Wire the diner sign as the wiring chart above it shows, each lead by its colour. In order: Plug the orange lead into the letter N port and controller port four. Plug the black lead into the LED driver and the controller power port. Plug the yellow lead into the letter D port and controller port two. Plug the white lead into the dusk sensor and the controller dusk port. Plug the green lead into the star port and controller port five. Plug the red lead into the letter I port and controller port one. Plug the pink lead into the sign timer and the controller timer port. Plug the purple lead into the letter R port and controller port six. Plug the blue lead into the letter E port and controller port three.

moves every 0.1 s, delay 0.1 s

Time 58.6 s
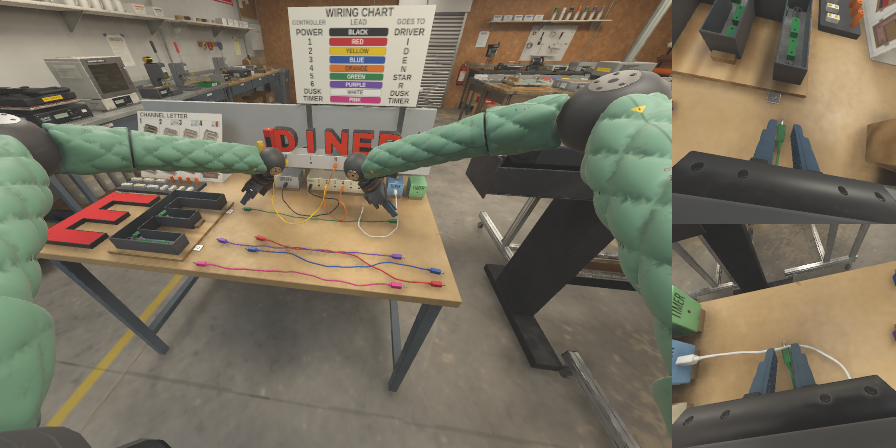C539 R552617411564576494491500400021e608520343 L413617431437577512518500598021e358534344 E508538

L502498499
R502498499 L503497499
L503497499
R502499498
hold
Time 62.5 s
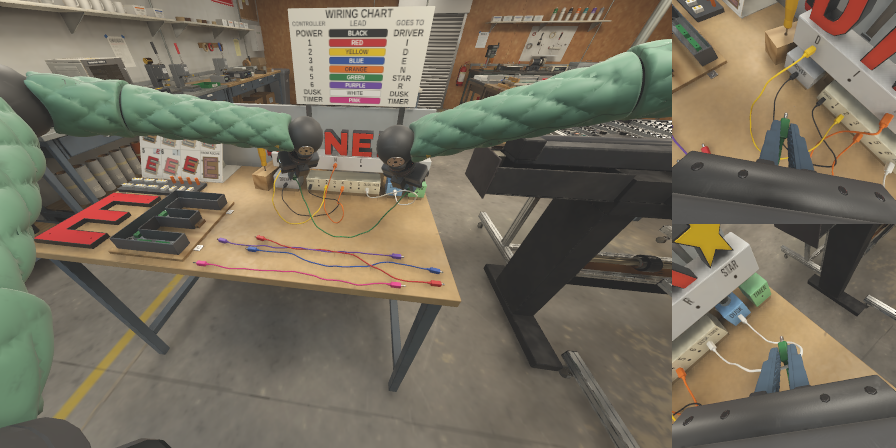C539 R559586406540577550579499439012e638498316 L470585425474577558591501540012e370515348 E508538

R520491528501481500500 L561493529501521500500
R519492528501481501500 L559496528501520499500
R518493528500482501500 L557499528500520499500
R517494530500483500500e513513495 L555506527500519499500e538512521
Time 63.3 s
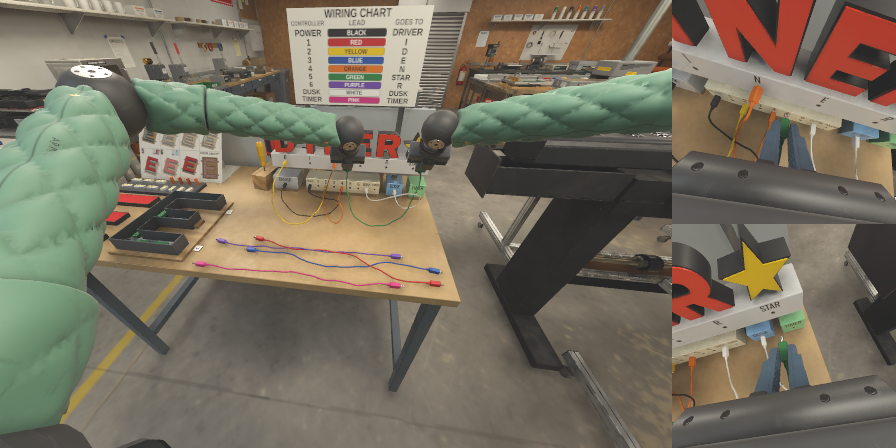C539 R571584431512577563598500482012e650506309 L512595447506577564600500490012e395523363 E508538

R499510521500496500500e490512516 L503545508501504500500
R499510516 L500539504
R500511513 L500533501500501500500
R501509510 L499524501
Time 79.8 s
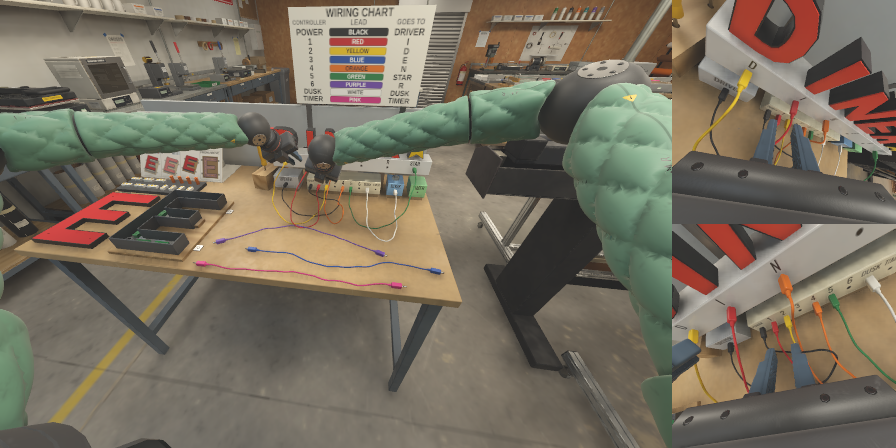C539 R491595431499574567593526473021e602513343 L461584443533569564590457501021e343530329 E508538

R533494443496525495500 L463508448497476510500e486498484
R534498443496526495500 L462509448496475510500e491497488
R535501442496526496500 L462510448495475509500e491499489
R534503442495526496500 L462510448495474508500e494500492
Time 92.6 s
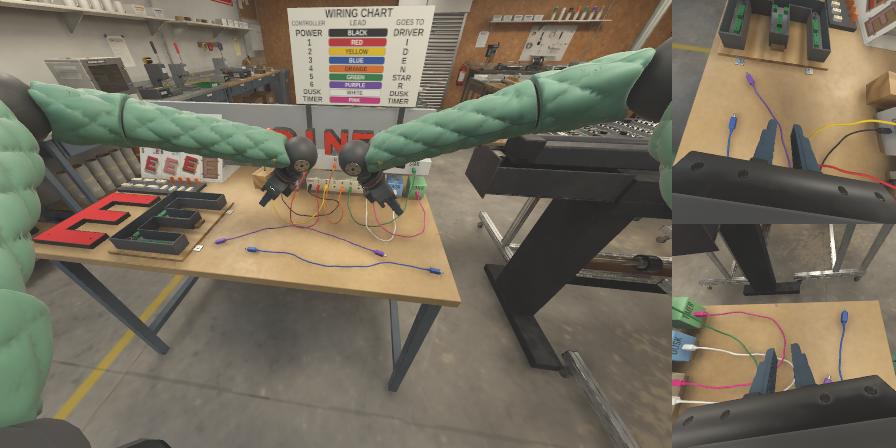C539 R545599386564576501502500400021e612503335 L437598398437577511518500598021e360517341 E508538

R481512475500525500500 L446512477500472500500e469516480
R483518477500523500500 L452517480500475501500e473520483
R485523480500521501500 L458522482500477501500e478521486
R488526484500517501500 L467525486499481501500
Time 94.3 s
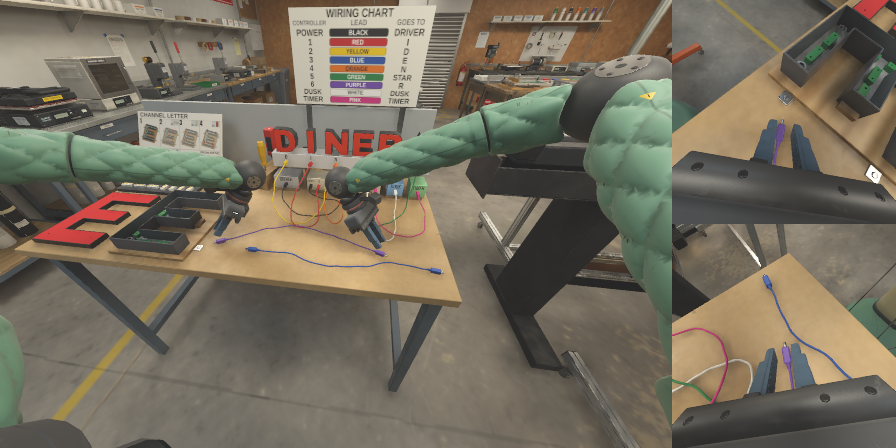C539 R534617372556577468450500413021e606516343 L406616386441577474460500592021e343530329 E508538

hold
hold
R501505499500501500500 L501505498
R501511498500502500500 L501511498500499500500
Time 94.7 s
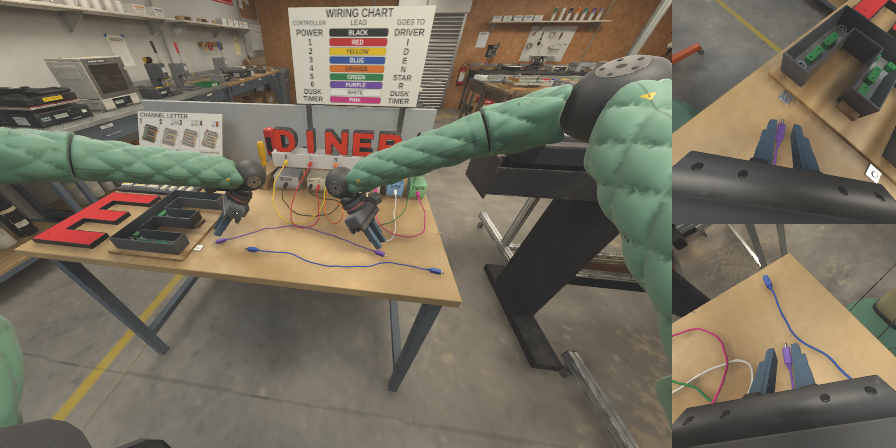C539 R534618372555577468450500413021e606517343 L406617385441577474460500592021e343530329 E508538

R501514498 L501515499
R500514499500501500500 L501514499e507505509
R500511499 L501511498
R500507499 L501507498
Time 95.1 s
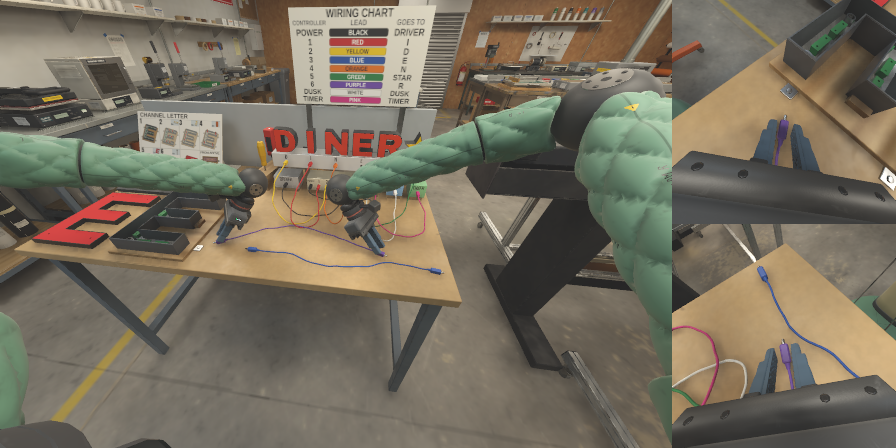C539 R534624371555576467448500414021e605521344 L406624385441577473459500591021e344532330 E508538

R501503498
L501500499
hold
R500499499500500500479 L501499499500500500479
L500498499
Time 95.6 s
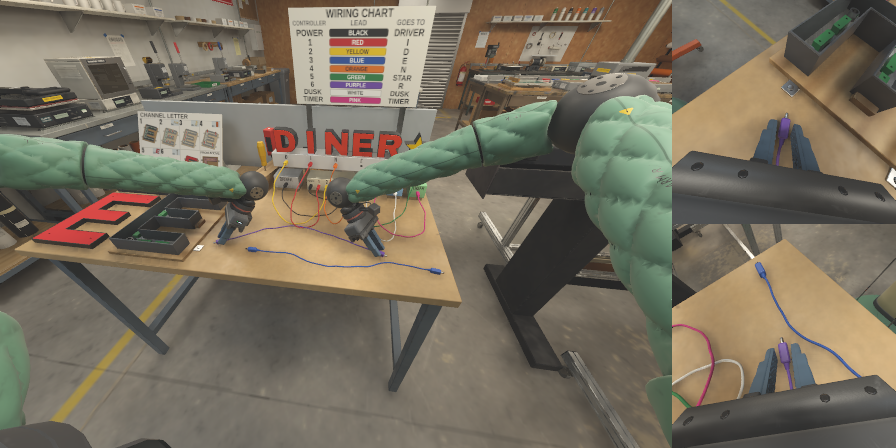C539 R534625371555577467448500414021e605521345 L406625385441577474459500591021e344533331 E508538

hold
hold
hold
hold
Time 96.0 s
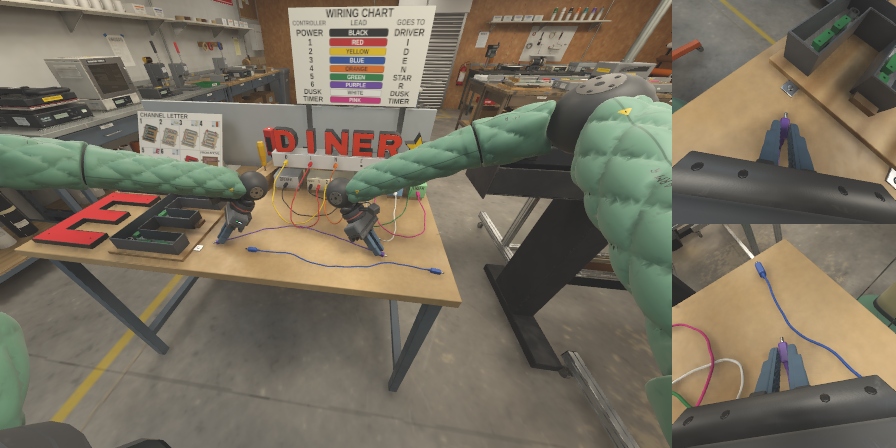C539 R534625371555576467448500414012e605521345 L406625385442577473459501591012e344533331 E508538

R500489499e494496501 L502489498
R499478500500499500500 L505478499500501501500
R500467504501495500500 L514467504501506500500
R503462509501489500500 L524461510500511500500
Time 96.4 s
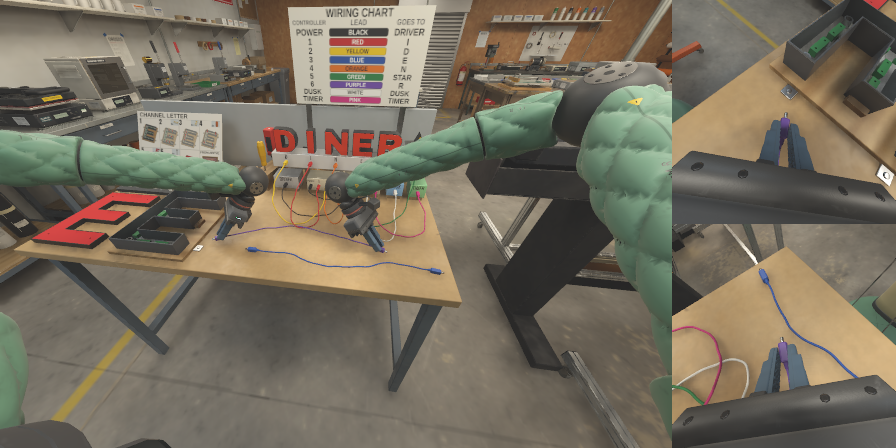C539 R533618372556577469451500413012e605516343 L408618386441577476463500593012e344530330 E508538

R505458515502483499500 L535458516500517500500e527477520
R507461519502480499500 L542460520500522501500e534475524
R509464523502477500500 L547463524500525501500e537477525
R511470524502476500500 L550469525500526500500e537481524
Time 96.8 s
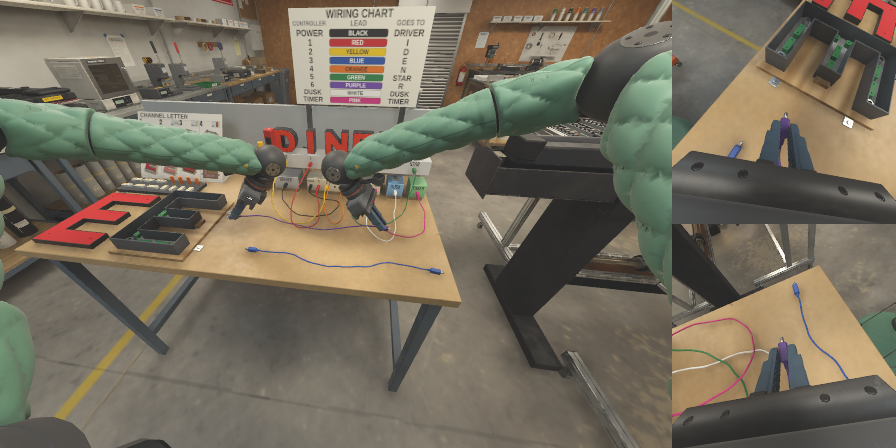C539 R536601381563577488478503403012e606505339 L425601395436576495492500600012e356519338 E508538

R513476523502476500500 L550475525500526500500e536484523
R514479524503475500500 L551478527501527500500e536486522
R516482525503475501500 L552481527501528500500e536488520
R516485524502475501500 L552483526500527499500e534491518
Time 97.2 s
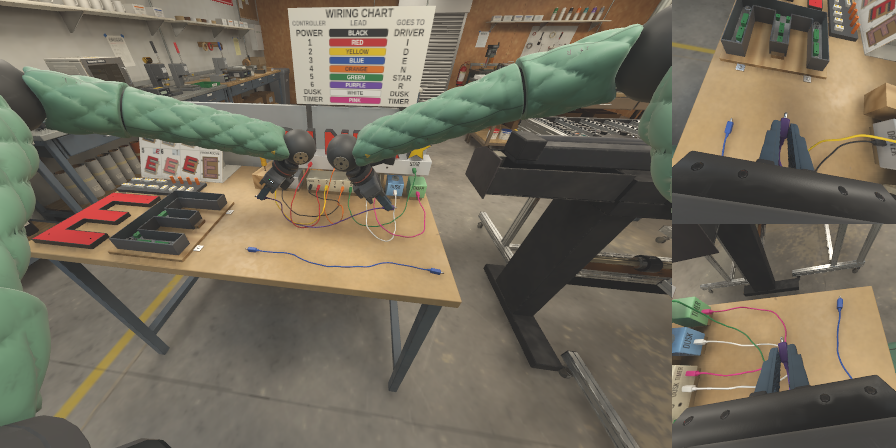C539 R541593391562577513514506401012e612498333 L446593406438576520531500595012e370511346 E508538

R516486524502475501500 L552484527500527499500e533493517
R516487524503476502500 L552486527500526500500e531495516
R516489524503476502500 L553488527501527500500e531498516
R517490524503475502500 L554489527501527499500e530500515
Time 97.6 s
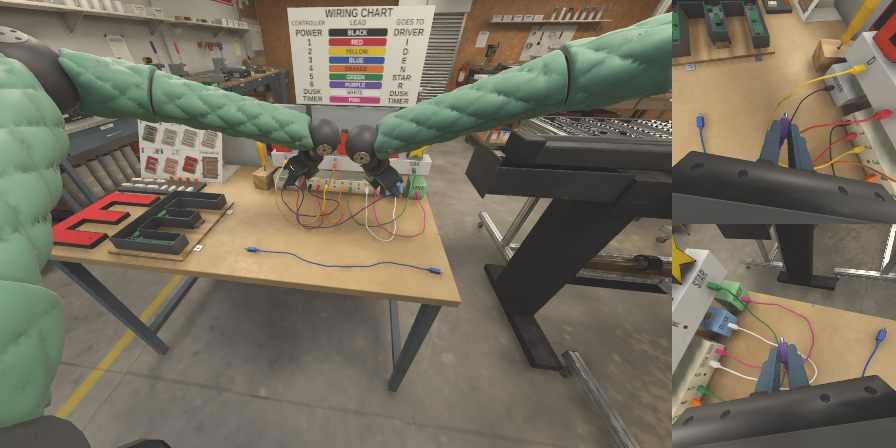C539 R548588402551578536548509413012e622496326 L468587418451576542565501576012e382507352 E508538

R516491523502475502500 L553490527500527499500e528502514
R515491523502475502500 L553491526500527499500e527503513
R515491524503475502500 L553493526501527499500
R514492524503476502500 L552495525501526499500
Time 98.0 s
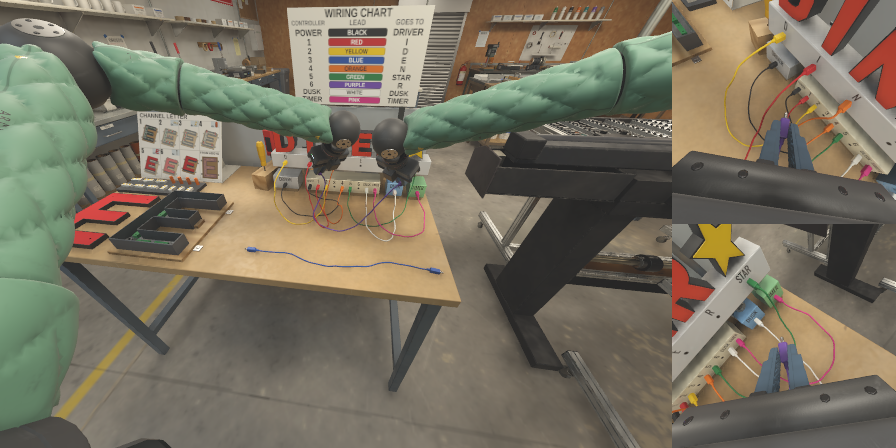C539 R554585413533577554576513436012e636498318 L491584430471577557589501545012e393506356 E508538

R512493524502477502500e524514488 L550498524500526499500
R509493525502477502500e520514490 L549501524500526499500
R506495527502478502500 L545508524501524499500
R502498529502478501500 L543516523501523499500
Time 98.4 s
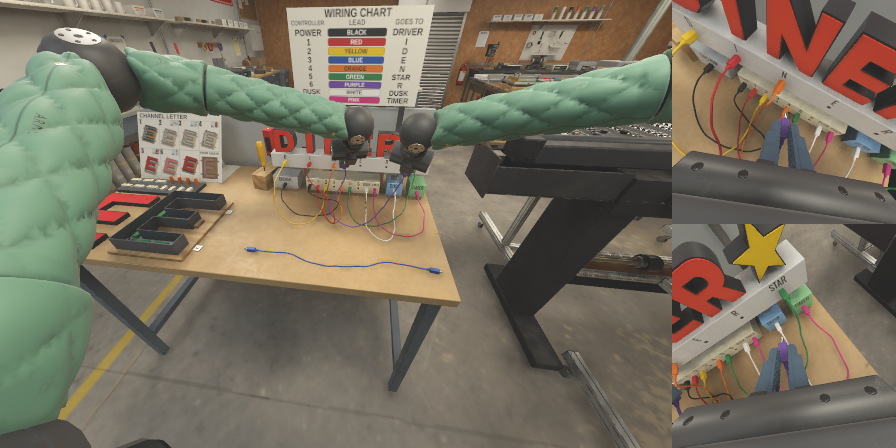C539 R558582424511576564592516465012e645503312 L512584440493577564600501509012e401510361 E508538

R495502529502483501500 L530530519500518499500
R488507527501489501500 L517542514500513499500e515530514
R483509525500493500500 L507547509500508499500
R482510522500495500500 L502544506500505499500
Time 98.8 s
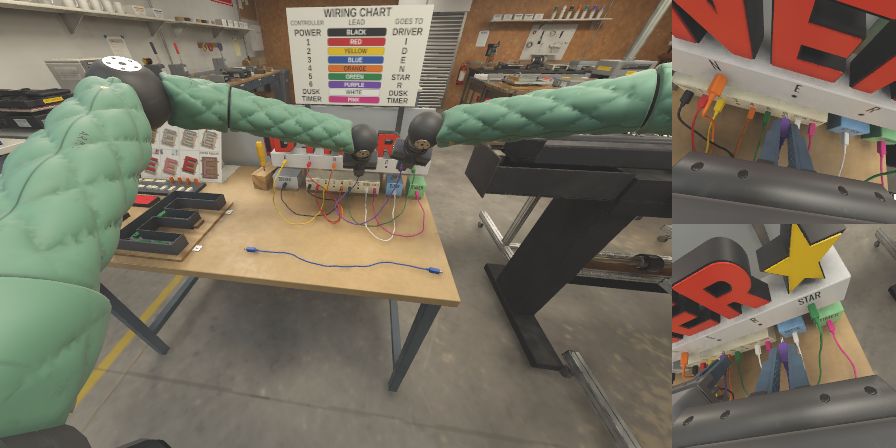C539 R554586436498576565597517484012e643508316 L522600447507577564599501489012e406519365 E508538

R483510518 L499539503
R485511515 L499533502
R489509511e482510518 L500523500
R492506507e486508514 L500514499501501500500
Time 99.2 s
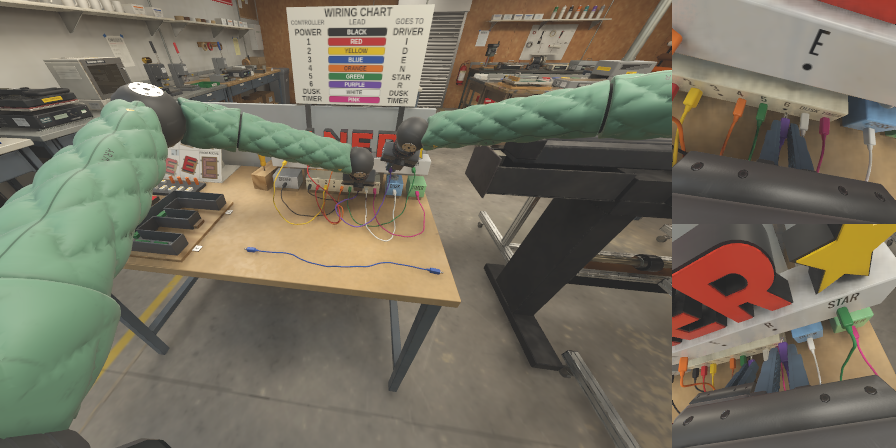C539 R549591443496576565597517486012e638511322 L522615448508577563599500487012e408528367 E508538

R496502502e491508510 L499505499
Re494506507 L499500499500500500500
hold
R499498499500499500500
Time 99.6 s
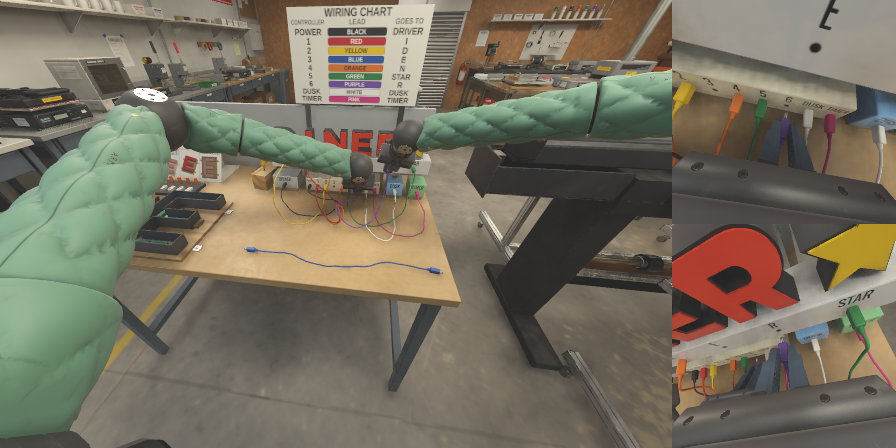C539 R548591444496575566597517486012e636511323 L522617448509577564599500486012e408529367 E508538

hold
hold
R500499499
hold
L498498499
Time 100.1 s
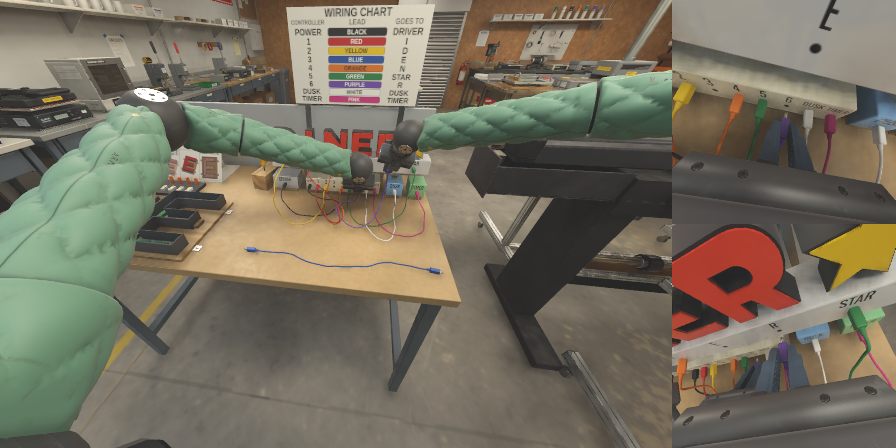C539 R548592444495576565598517487012e637511323 L522617448509577564599500486012e408529367 E508538

hold
hold
hold
R498498500 L499499500
R498498502 L499499502
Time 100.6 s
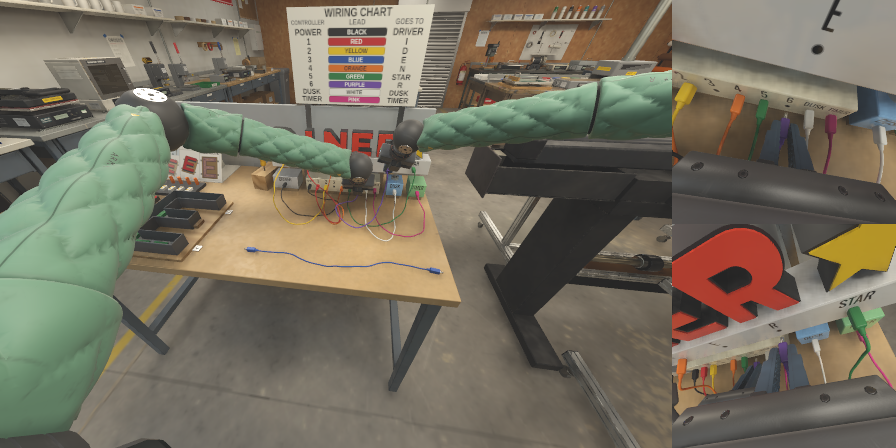C539 R547592445495576565598517487012e636511323 L522617448509577564599500486012e407529367 E508538

R498498503 L499498503
R499499503 L500498504
R500498504 L500498504
R501498504 L500499504
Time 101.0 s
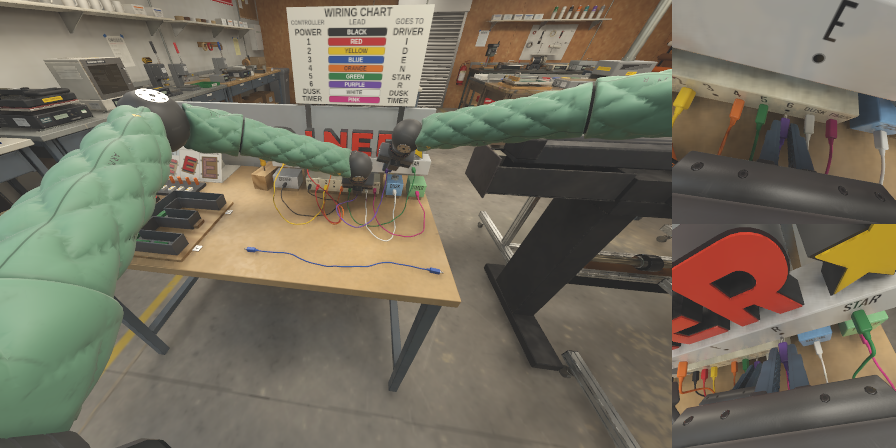C539 R547592447496576565598517487012e635511324 L522617450509577564599500486012e408529368 E508538

R501498504 L500499504
R500498504 L499498505
R500498505 L500499505
R500498506 L500499507
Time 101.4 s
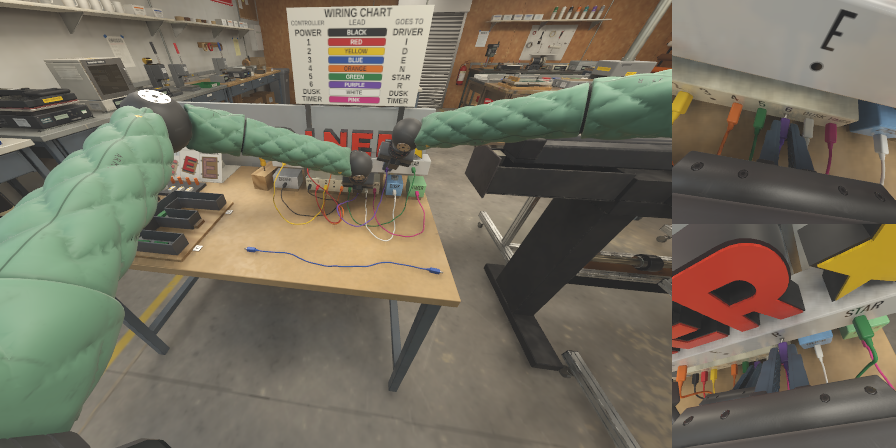C539 R548592449496576565598517486012e635512325 L522617452509577563599500486012e409530368 E508538

R500498507 L500499508
R501498508 L500499509
R501498508 L500499508
R500498506
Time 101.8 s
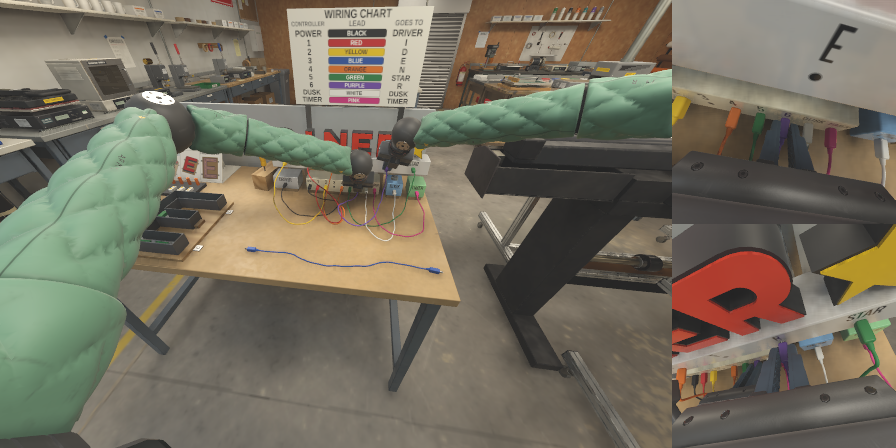C539 R548592451495577564598517486012e634513327 L523617454509578562599501486012e410530369 E508538

hold
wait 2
R499498501 L499499502
R499498499502500500510 L499499499502500499510
R499498498502500500509 L499499498501500499509
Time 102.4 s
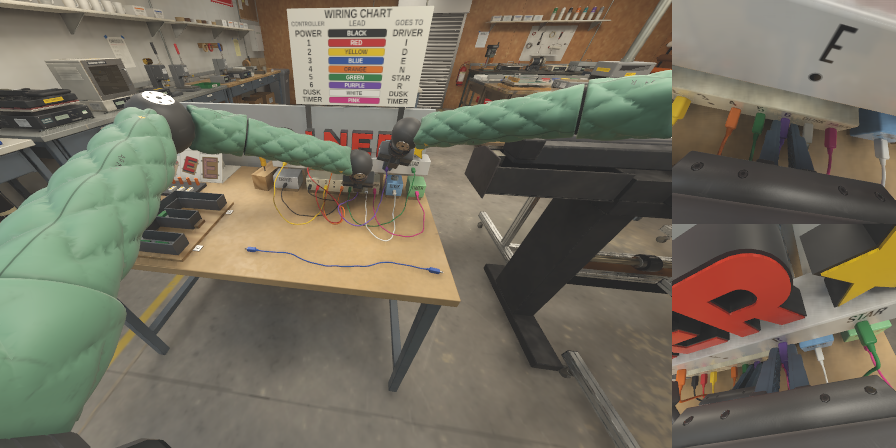C539 R548592450495576565598517487013e634513326 L523617454509577563599500486017e409530369 E508538

hold
L499497498501500500500
L499495496
R500493495 L498490491
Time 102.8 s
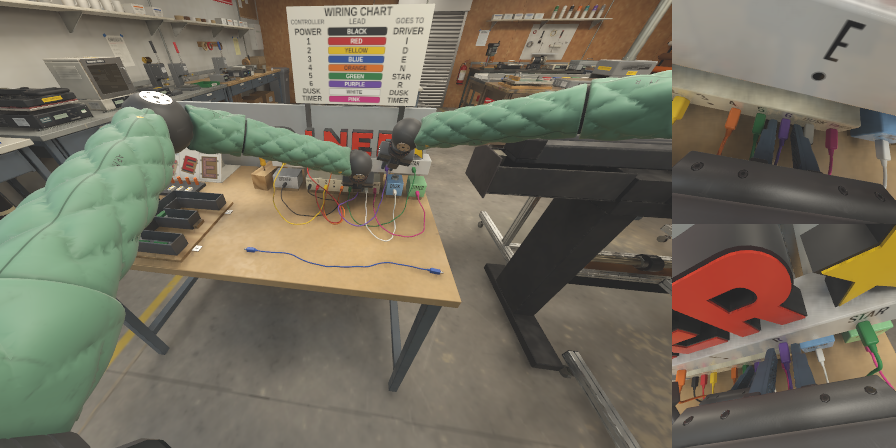C539 R548592449495575566598517487021e635512325 L522617453509577563599500486021e409530368 E508538

R500490492 L497483486
R500485487 L496472478e495486496
R500482482500501500500 L494463469500499500500
R503481473499505499500 L486458461500495500500
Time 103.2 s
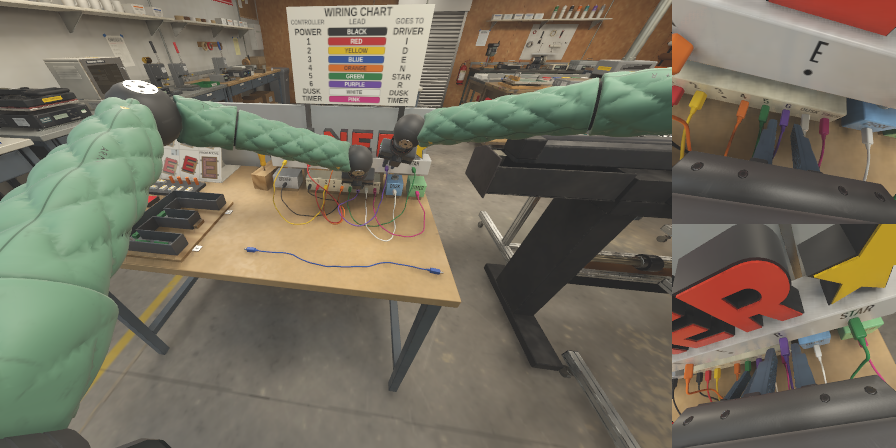C539 R548587444496575566597518486021e637509321 L521607444509576564599500486021e404522364 E508538

R505485465499510498500e501488493 L476462458500491500500
R508492457499517498500e498486494 L464470458499485500500
R510500451498522497500e495487497 L454481460499480500500
R511506450498525496500e491490502 L450490463499477501500
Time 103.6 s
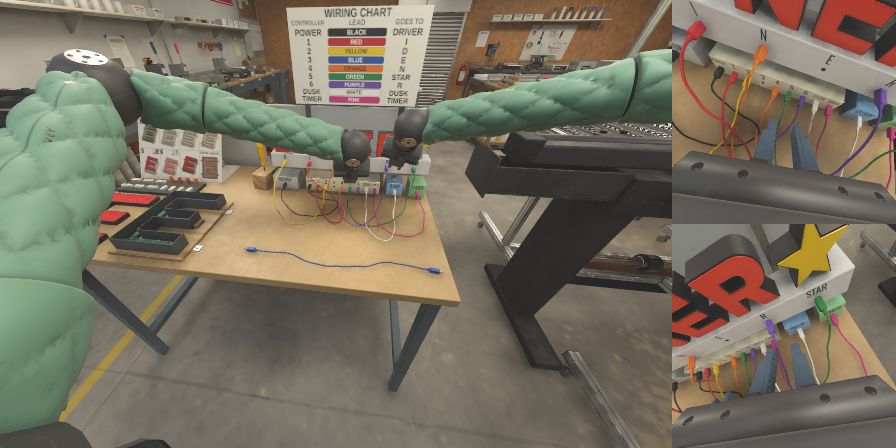C539 R552583428513576564592515465021e639501317 L507594427496576564600499506021e392513359 E508538

R511509451498526497500e488492505 L450496465499475501500
R512511451497527497500 L450500466500475501500
R514511451497528498500 L449502466500475500500e483500492
R513512451497527498500 L450503466500475500500
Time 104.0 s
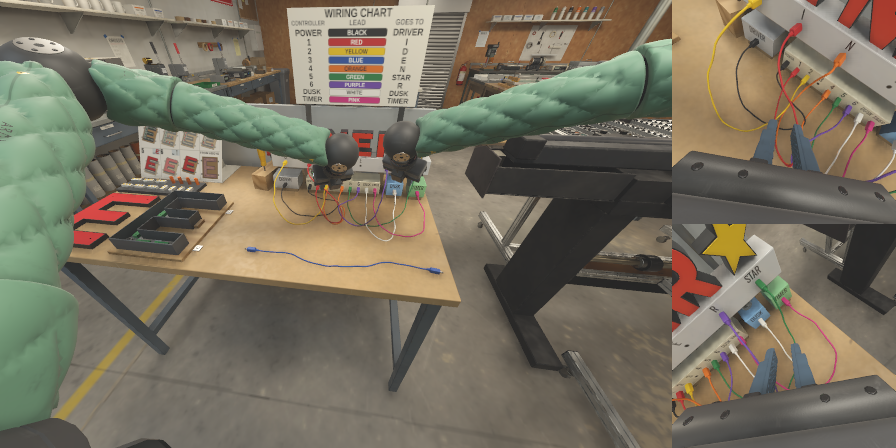C539 R557587407538577552572510432021e636497317 L486594413474577559592499540021e383511354 E508538

R512512451497527498500 L452504467499475501500
R511513451497527498500e490502509 L453506466499475501500
R512513452497527498500e491504509 L453507466500475501500
R512513453497527499500e495508508 L453508467500475501500
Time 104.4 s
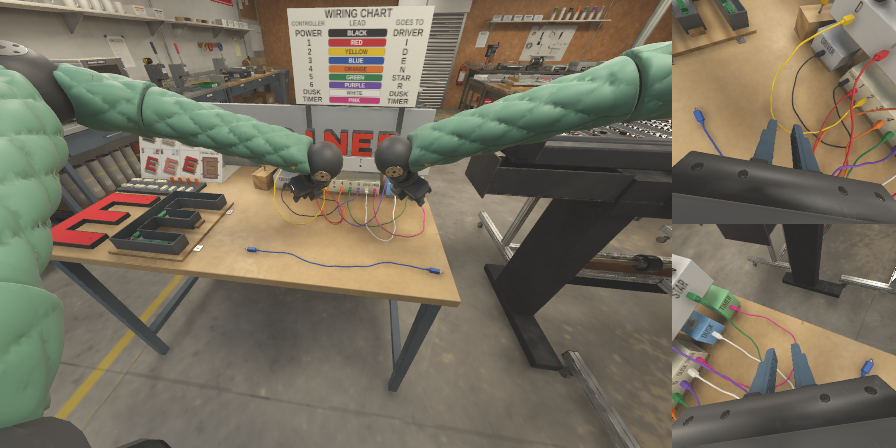C539 R562593387556577531542506409021e634496319 L466596399455576546572499570021e374512349 E508538

R511515453497527499500e498511508 L454509467499475500500
R511518452497527499500e500514508 L454512466499475500500
R510520453497527499500e501516508 L456515467499475501500
R509524457497525499500 L460520470499477501500
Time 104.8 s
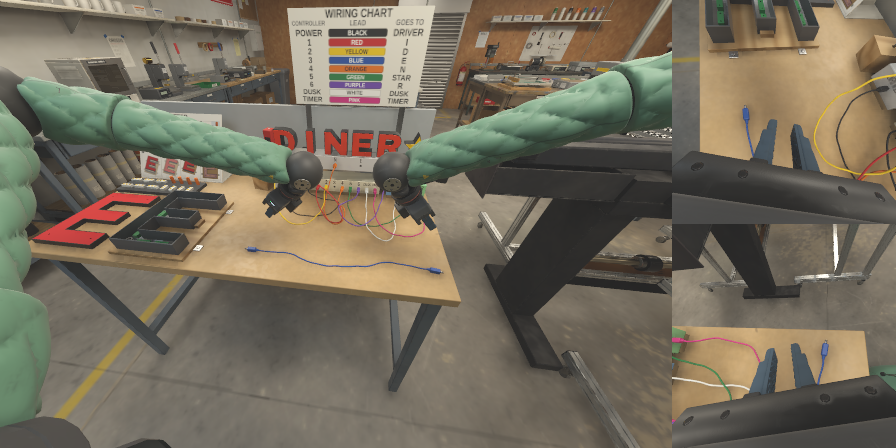C539 R567600368563577505504503400021e635500320 L446601385442577527542500591021e362517343 E508538

R508529463498522499500 L466525473500480501500e483519494
R507531473498517500500 L475528480500485501500e489518498
R505529481499512500500 L484528487500489500500e496517502
R503522488499508500500 L491522492500493500500
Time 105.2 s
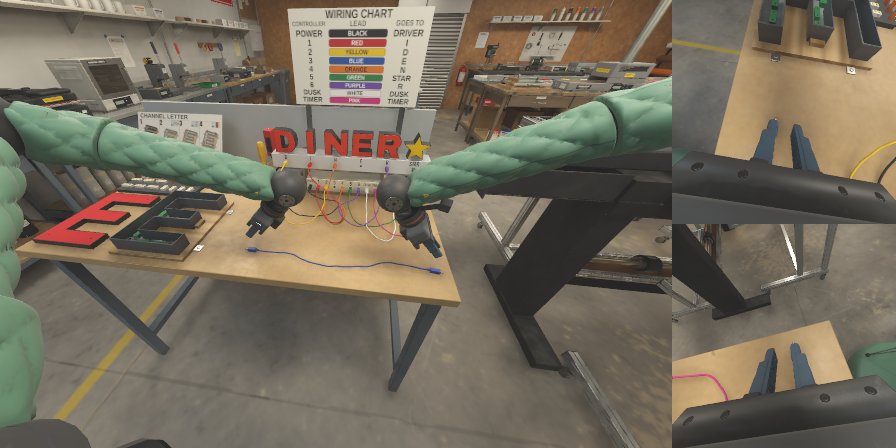C539 R569613356563576487479501402021e637508323 L435613377437577513521500598021e356524341 E508538

R502514492 L495513495500496500500
R501506496500502500500 L498505496500498500500
hold
hold
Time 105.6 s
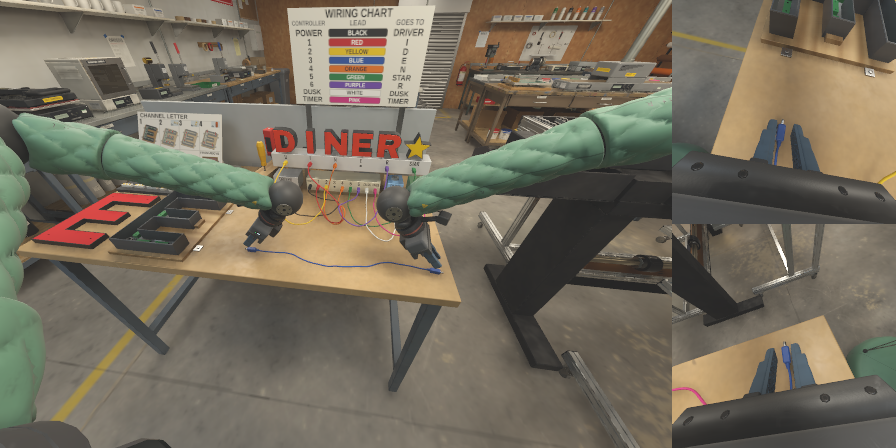C539 R569617354563576484474500403021e637511324 L433617376437577511517500599021e355527341 E508538

hold
hold
R501499499
R502499499 L501498500
L502498500
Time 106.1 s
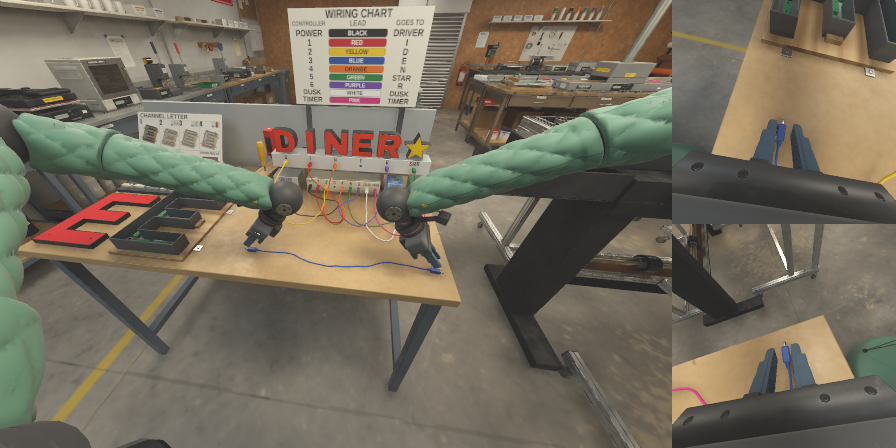C539 R570617354563576484474500403021e637511324 L433617376437577511517500599021e355527341 E508538

hold
hold
hold
R501503499500503501500 L501505498500499500500
R502508499500506501500 L501511498500498500500
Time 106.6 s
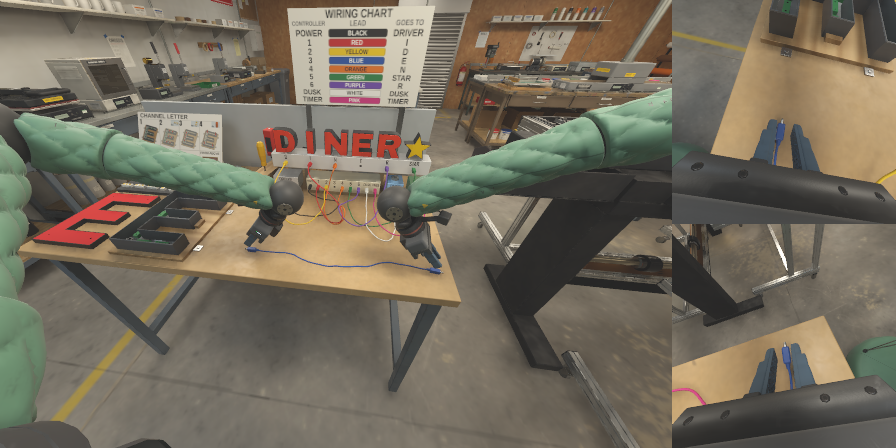C539 R570617354562576483474500403021e637511324 L434617376437577511517500599021e356527341 E508538

R502514500500505500500 L501514499
R501515500500503500500 L501514499
R501512499 L501511498
R501508498 L501507498
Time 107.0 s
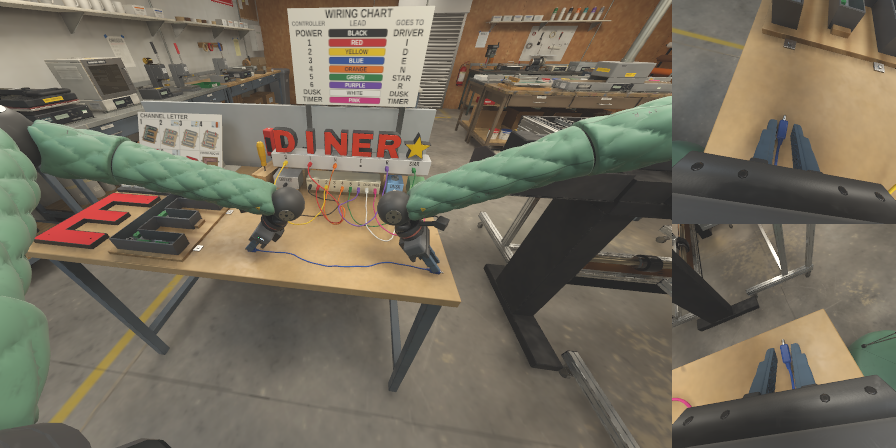C539 R570623354561577479468500405021e637516325 L434624376436577510515500599021e357530343 E508538

R501504498 L501503498
hold
hold
R500499499500500500479 L501498500500499500479
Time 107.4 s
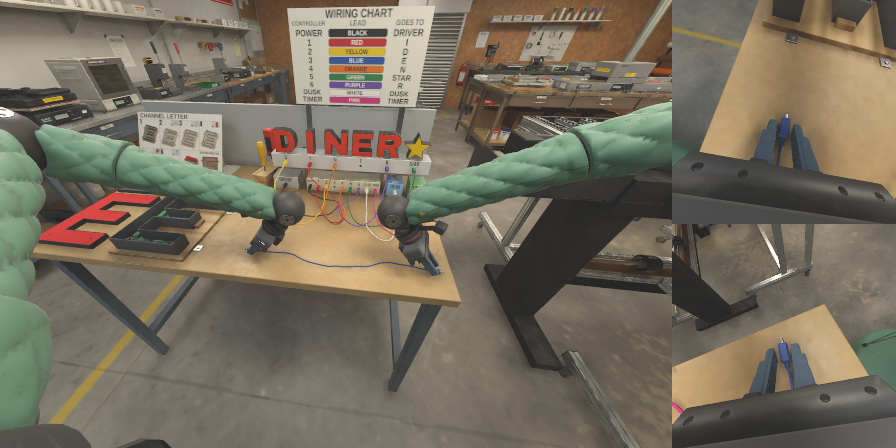C539 R570625354561577479468500405021e637517326 L434625376437577510515500599021e357531343 E508538

hold
hold
hold
hold
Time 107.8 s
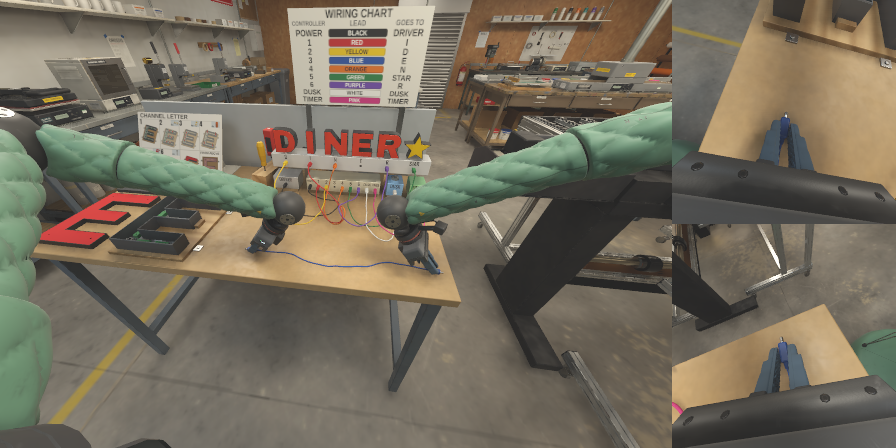C539 R570625354561577479468500405012e637517326 L434625376437577509514500599012e357531343 E508538

hold
R500489499 L501488498
R498477501500499500500e496488498 L503477500500501500500
R493465508501494500500e491480498 L509464507501506500500e506482500
R487457517500488500500e487477500 L515456516502511500500e510476501
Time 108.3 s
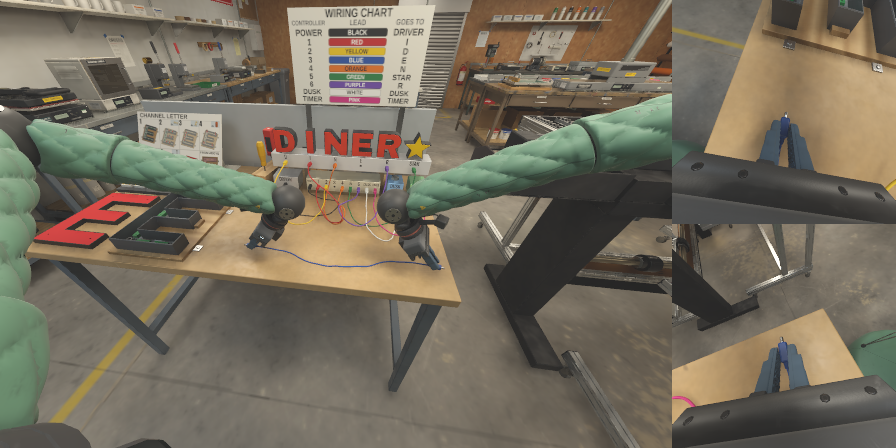C539 R569617356562577482471500404012e636511324 L435617377437577512518500598012e357527342 E508538

R482453528500481500500e482476502 L522452526502517499500e512475502
R479455536500476500500e479477504 L526454534503521499500e513477503
R477461541500473499500e477481506 L529460539504524498500e513481503
R476469542500473500500e479487507 L529468540503524498500e511487503
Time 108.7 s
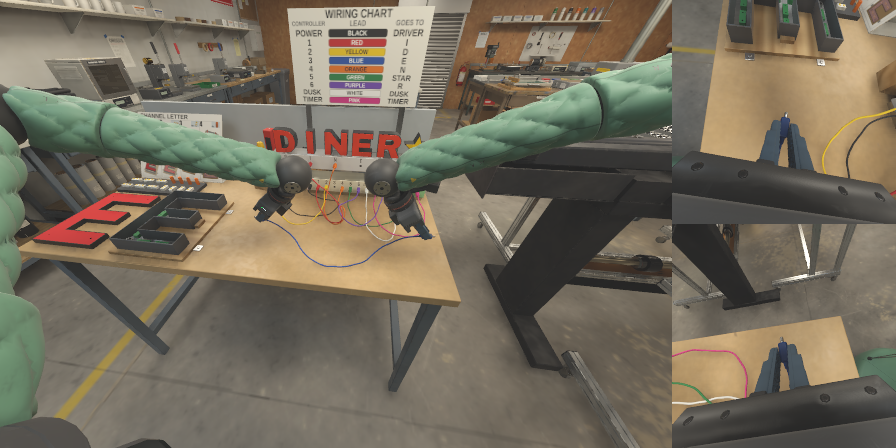C539 R560599371564577502503500400012e628500325 L445599391445577532545495589012e360516342 E508538

R475476543501473500500e481492507 L530475541503525497500e510492504
R476480543501473500500e484496508 L530478541503524497500
R475483544501472500500e485498508 L532480541503525496500
R475486542501472501500e488500507 L531484540503524496500
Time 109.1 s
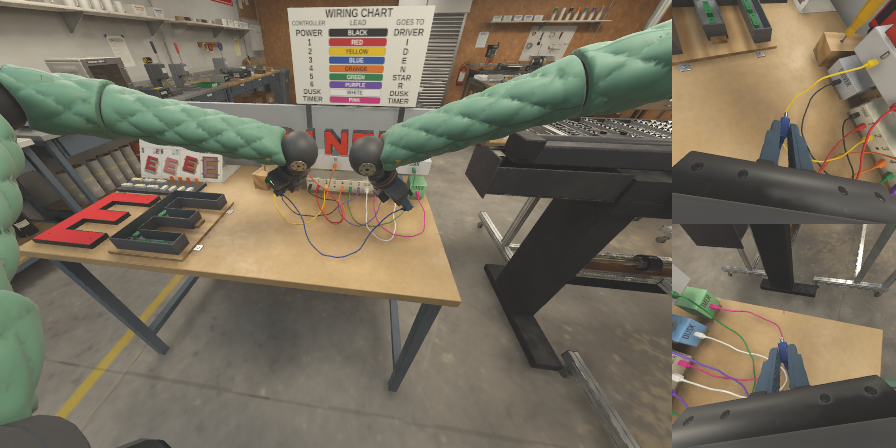C539 R549590389559576526542499409012e622496326 L458589409463578551573490568012e363512342 E508538

R474487543501472501500 L531486541503525496500
R474488543500472500500 L531487541503525496500
R474490544500472500500 L532489540502525495500
R475491543501473501500 L531492539502524495500
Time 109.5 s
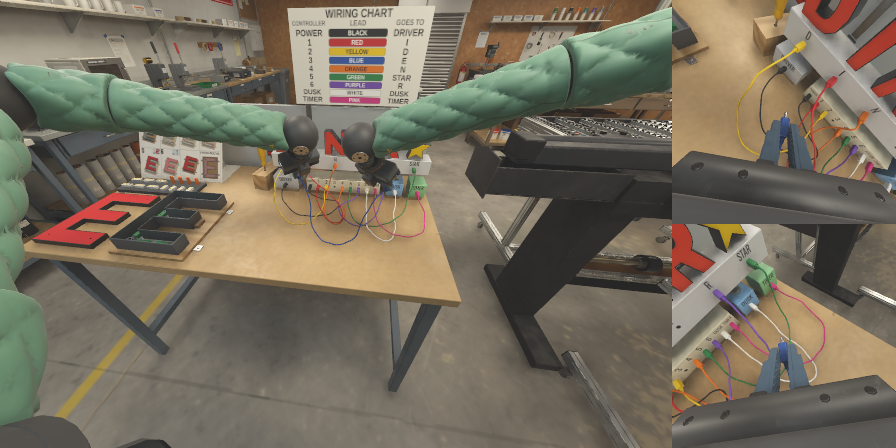C539 R538585408544577547575499433012e618496328 L471584427488578562591484538012e365514344 E508538

R475492542501474501500 L531495538503523496500e509512511
R475493542501474501500 L531500537503523496500e512513513
R476495544501474501500 L531508536502523496500e514517515
R479498545500476501500e493519513 L528518533502521496500e515523517
